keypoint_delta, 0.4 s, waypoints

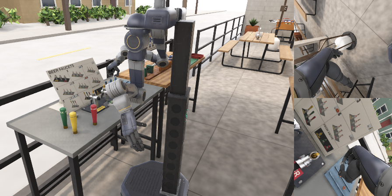R -246 554 1591, 9 98 19, -99 6 16, 3, tips 18 34 106, 18 58 108, 6 44 64, -10 42 58, -22 41 52. L -12 544 778, 68 69 23, 21 -49 84, 96, tips 15 12 123, 21 -106 124, 4 -106 125, -13 -107 122, -28 -104 102. Base. Camera 682, 1 42 91, 100 -3 0

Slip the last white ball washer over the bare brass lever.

R510485434496500500504499498t500504499i501495498m500500500r500500500l500500500 L500500500 B500500500
